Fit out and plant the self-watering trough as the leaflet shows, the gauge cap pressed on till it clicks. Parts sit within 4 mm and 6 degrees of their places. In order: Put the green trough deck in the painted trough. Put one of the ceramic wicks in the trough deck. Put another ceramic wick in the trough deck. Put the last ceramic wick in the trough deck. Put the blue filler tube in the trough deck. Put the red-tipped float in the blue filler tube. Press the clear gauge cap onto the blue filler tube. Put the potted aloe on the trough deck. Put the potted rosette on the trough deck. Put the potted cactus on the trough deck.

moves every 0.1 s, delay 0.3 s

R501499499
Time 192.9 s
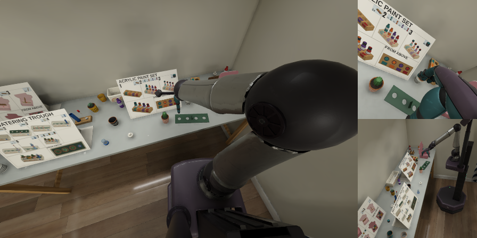C557 R498630366500600500493500600096t515488623i521606624m504606625r487607622l472604602e533525274

hold
Ri501500500r500489501l500498501
Ri502500500m501500500r500458494l502476507
Rm502500500r502437467l506446496
Rm502500500r503452448l507440467
Ri501500500l504464455
Rl501491467
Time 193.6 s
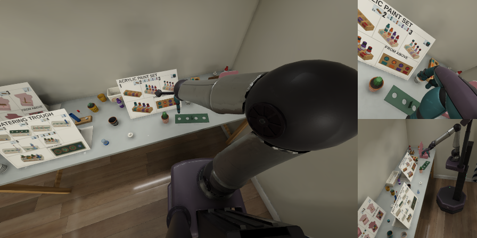C557 R498629366500600500493500600096t515488623i523605624m505606625r487574619l473587608e533525274

Rl500501488
Rt500501500i500499500m500499500r500501495l501501494
R503501500500505501500t500512501i500485501m500488500
R505503502500512502500i500485501r500500497
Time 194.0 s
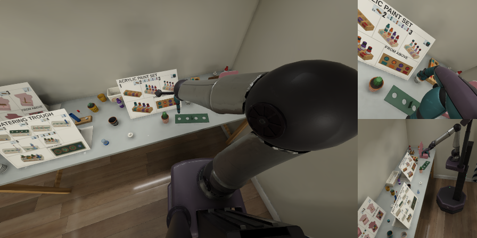C557 R498629366500600500493500600096t515488623i524605624m506606625r490540571l478538564e533525274

R508507504500518503500t500514501i500488500m500488500
R510510505501523503500t500512500i500489500m500488500
R512514506501525503500t500513500i500488500m500488500
R513518507501526503500t500513500i500488500m500488500
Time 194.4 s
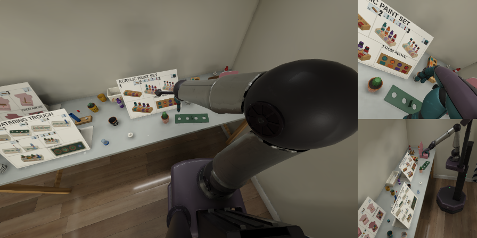C556 R498630366500600500498500600082t515498624i524592626m506596625r490540566l479539560e533525274

R515521508501526503500t500511500i500488500m500488500
R517525509501526503500t500510500i500488500m500488500
R518527509502525503500t500509500i500495500m500489500
R519530509502526503500t500504500i500496500m500495500
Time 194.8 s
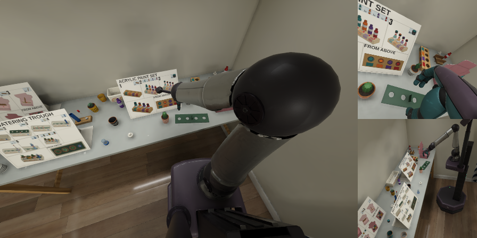C556 R502635368496600501526500597048t515515625i524576625m506580625r490540566l479539559e530526279

R519531509502526503500t500503500m500496500
R520533510502526503500t500503499i500497499m500498499
R520534511503526503500t501513497i499493498m500493498r500501498l500501498
R520534511503526502500t500505499i500498499m500498499r500500499l500501500
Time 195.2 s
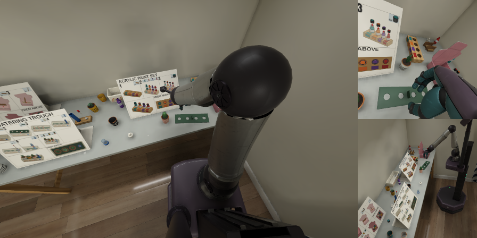C557 R507643371493600504552500586029t515524625i524567626m506568626r490540566l479539559e524528287

R520534510503526502500t501509498i500496499m500496499r500500498l500500499
R519534509503525502500t499495501i501504501m500503501r500500501l500500501
R519534509503525502500
R518533509503526501500i500504501l500500501
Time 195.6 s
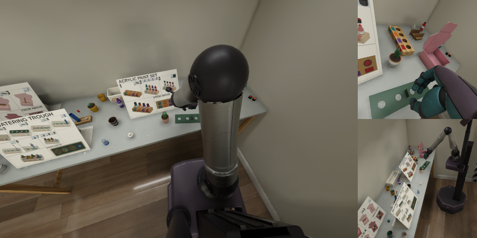C557 R513654375492599508573500568016t516532623i523563624m506563624r490540565l479539559e517532297

R517531509503526501500t500497501
R516529508503526501500
R515527506503526501500
R513525505504526501500
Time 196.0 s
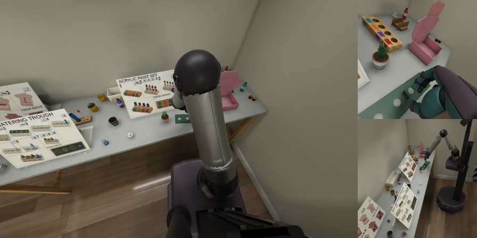C557 R518665378493599514589500545023t515528624i524566625m506566625r490540566l479539559e509539307

R510522505503523501500
R508520504503519500500e494521521
R506516503502513500500
hold
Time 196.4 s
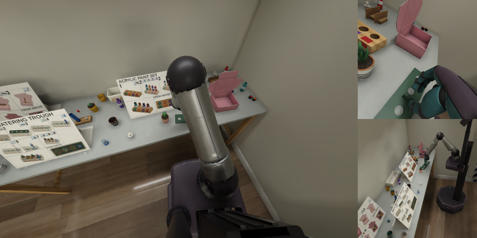C557 R523673381496598519598500519024t515527624i524566625m506566625r490540566l479539559e504547316

hold
hold
hold
hold
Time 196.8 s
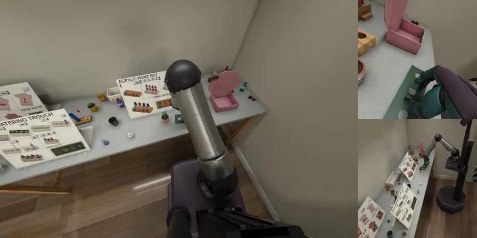C557 R524678382499598521600500505024t515527624i524566625m506566625r490540566l479539559e502553321

hold
R502499499
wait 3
R501501499
R501510498
R501520498
R501525498
R501523499500500501500
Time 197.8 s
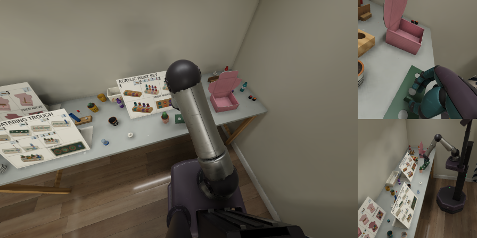C557 R525678382499598521600500504024t515527624i524566625m506566625r490540566l479539559e502553322

R501515499
R501508499
hold
Rt500505500i500496500m500496500
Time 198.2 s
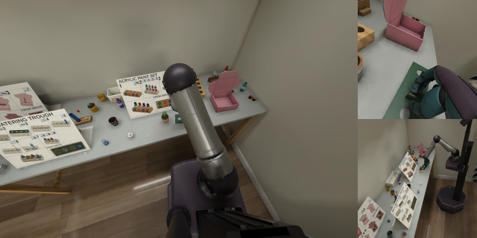C557 R525685382499598521600500504024t515527624i524566625m506566625r490540566l479539559e500558325

hold
Rt500505500i500496500m500496500
Rt500504500i500496500m500496500
Rt500504500i500496500m500496500
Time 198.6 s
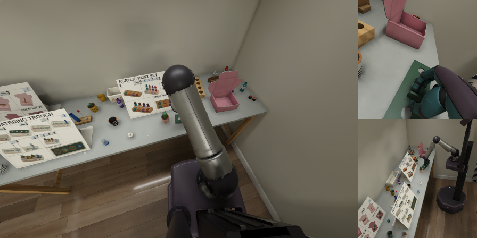C557 R525687382499598521600500504022t515528624i524565625m506565625r490540566l479539559e499559326

Rt500504500i500496500m500495500
Rt500504500i500495500m500495500
Rt500504500i500495500m500495500
Rt500504500i500495500m501500500
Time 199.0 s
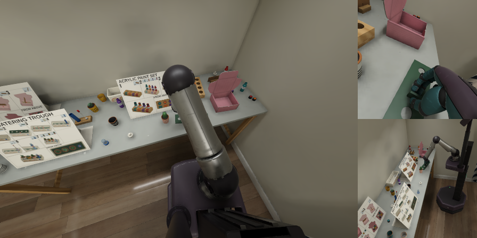C557 R525687382499598521600500504010t515534624i524560625m506559625r490540566l479539559e499559326

Rt500502499i500499499m500499499
Rt500507497i499498498m500497498r500500499l500500499
Rt501512496i498495498m499494498r500500497l500500497
R501498499t501513495i498494498m499494497l501500497
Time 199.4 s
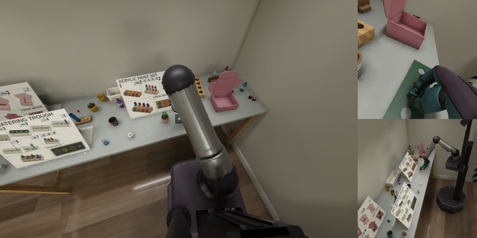C557 R525687382499598521600500504004t515537625i524555626m506555626r490540566l479539559e499559326

R501490499t501512496i499494498r500500497
R501480499m500494497r500500497l501501498
R501463499l500500498
R501449499r500500497l500500498
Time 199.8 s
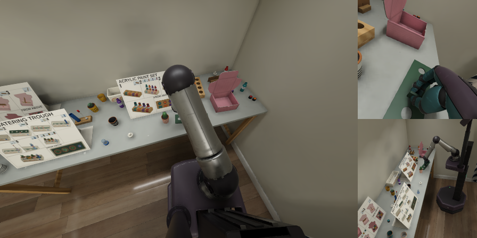C557 R525687382499598521600500504002t515538624i523555625m506555625r490540564l478539557e499559326

R501436499l500500498e526460470
R502429499r500501497l500501498e529459465
R502425499e530461462
R501424499e528465460
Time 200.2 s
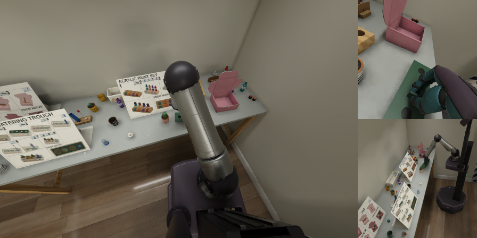C557 R525678381499598521600500504002t515538624i524555625m506555625r491540560l479540554e502553321

R501424499r499501499l500501499e527469460
R501425499
R502433499
R501444499t502512496r500501499l500501499
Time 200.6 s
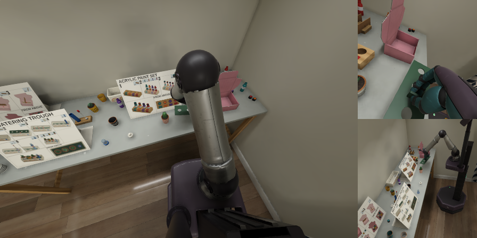C557 R525656382499598521600500504002t515538624i524555625m506555625r491541557l479541552e511540310

R501463499
R501480499
hold
hold
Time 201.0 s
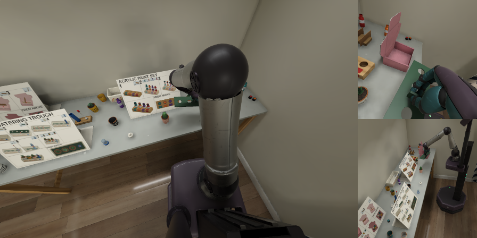C557 R525635382499598521600501504002t515538624i524555625m506555625r490542557l478542551e518532298

hold
hold
R501499499 B500501500
B501506501
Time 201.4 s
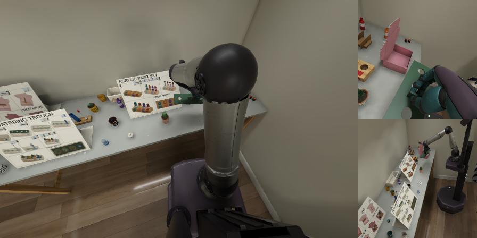C557 R525630382499598521600500504002t515538624i524555625m506555625r490543556l478542551e519531296

B502513503
B504521504
B505527506
B506534507
B507540508
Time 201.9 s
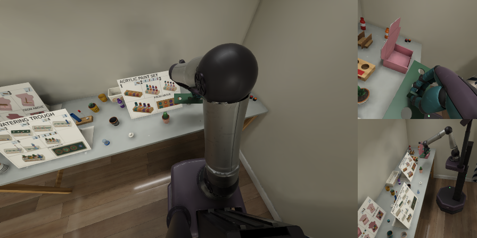C557 R525630382498598521600501504002t515538624i524555625m506555625r490543556l478542551e518531296

B508546509
B508551511
B509556512
B510561513
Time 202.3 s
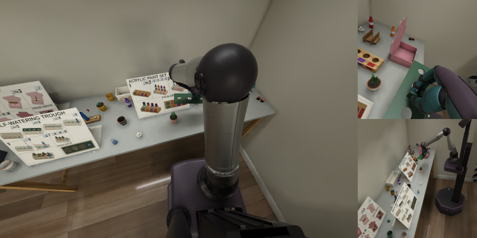C557 R525630382498598521600501504002t515538624i524555625m506555625r490543556l478542551e519531296

B511565513
B511568514
B511570515
B512573515
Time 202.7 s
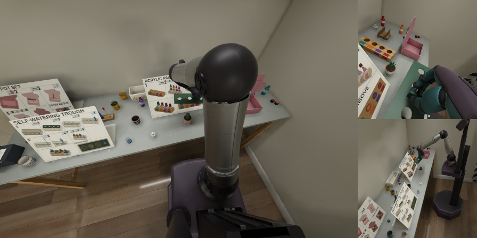C557 R525630382499598521600501504002t515538624i524555625m506555625r490543556l478542551e519531296

B512575515
B512576516
B512575516
B513574516
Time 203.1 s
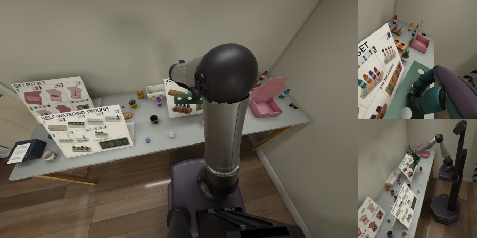C557 R525630382499598521600501504002t515538624i524555625m506555625r490543556l478542551e519531296

B512573515
B512572515
B511570514
B511567514
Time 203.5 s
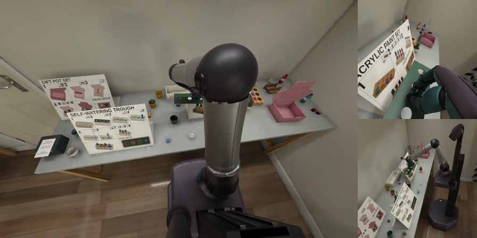C557 R525630382499598521600500504002t515538624i524555625m506555625r490543556l478542551e519531296

B510562513
B510558512
B509553511
B508548510
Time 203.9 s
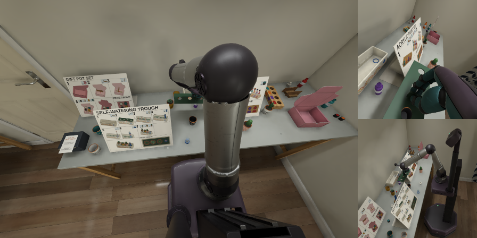C557 R525630382499598521600500504002t515538624i524555625m506555625r490543556l478542551e520531296

B507542509
B506536508
B505530506
B504523505
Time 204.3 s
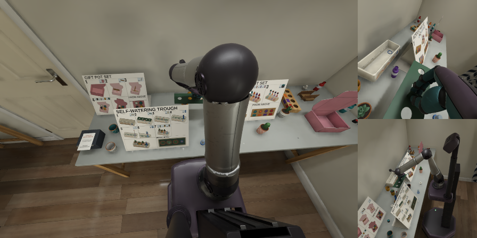C557 R525630382499598521600500504002t515538624i524555625m506555625r490543556l478542551e520531296

B503516503
B502509502
hold
hold
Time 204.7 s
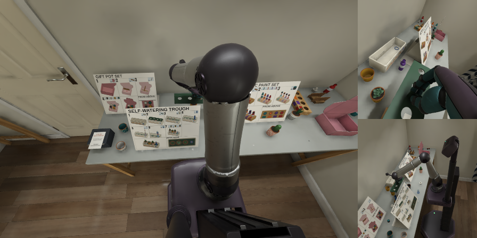C557 R525630382499598521600500504002t515538624i524555625m506555625r490543556l478542551e520531296

hold
hold
hold
R505494509501500500500
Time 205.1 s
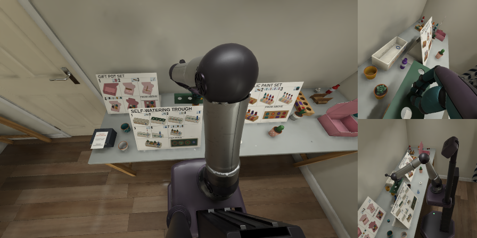C557 R525630382499598521600500504002t515538624i524555625m506555625r490543556l478542551e519531296

R510490521
R518491539502500500500
R524497553503500500500
R532506561504500500500
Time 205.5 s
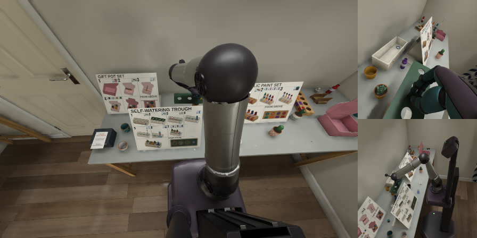C557 R525629382499598521600500504002t515538624i524555625m506555625r490543556l478542551e519531296

R537512563
R543517560503500499500
R547519556503499499500
R551522551504499499500
